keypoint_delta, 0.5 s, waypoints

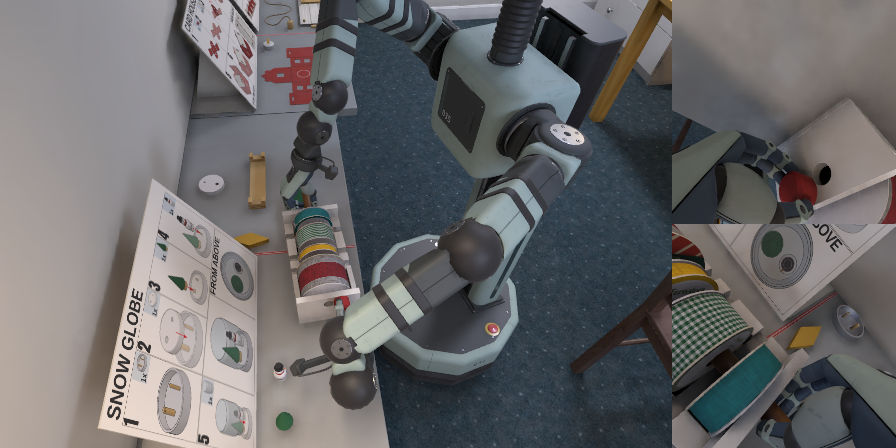R -64 773 677, 36 93 -2, -91 35 -23, 15, tips 12 25 105, 18 52 106, 3 52 105, -11 51 102. L 13 769 424, -19 -1 98, -33 -94 -8, 22, tips 12 -22 104, 20 -56 105, 5 -56 105, -8 -36 47. Base. Camera 839, 0 77 63, 100 0 0

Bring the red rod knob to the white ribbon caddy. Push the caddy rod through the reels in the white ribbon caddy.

R498496502507498503494503499t500496500i500505500m500505500r500505500 L500500501504514501494486499t501486496i499507498m500506498r500500500 B500500500
